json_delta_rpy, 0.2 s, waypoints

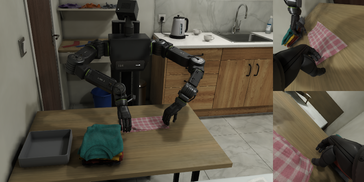R 625 -87 796, 15 2 -99, 98 12 15, 28, tips 13 19 104, 17 60 105, 3 60 105, -11 60 102, -23 62 92. L 571 158 783, -1 7 -100, -13 99 7, 32, tips 12 -17 104, 18 -62 105, 3 -62 105, -11 -62 102, -23 -64 92. Base. Camera 1656 -239 1489, -89 17 -42, 17 98 2

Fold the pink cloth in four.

{"right": {"position": {"x": -3.0, "y": -1.0, "z": 11.3}, "rotation": {"roll": -0.2, "pitch": -0.3, "yaw": 1.1}, "thumb": {"thumb_x": -0.2, "thumb_y": 0.5, "thumb_z": 0.0}, "index": {"index_x": 0.0, "index_y": 0.1, "index_z": 0.0}, "middle": {"middle_x": 0.0, "middle_y": 0.1, "middle_z": 0.0}, "ring": {"ring_x": 0.0, "ring_y": 0.1, "ring_z": 0.0}, "little": {"little_x": 0.0, "little_y": 0.2, "little_z": 0.0}}, "left": {"position": {"x": -3.3, "y": 2.5, "z": 6.2}, "rotation": {"roll": -0.7, "pitch": -0.1, "yaw": -0.5}, "thumb": {"thumb_x": 0.1, "thumb_y": 0.2, "thumb_z": 0.0}, "middle": {"middle_x": 0.0, "middle_y": -0.1, "middle_z": 0.0}, "ring": {"ring_x": 0.0, "ring_y": -0.1, "ring_z": 0.0}, "little": {"little_x": 0.0, "little_y": -0.2, "little_z": 0.0}}}
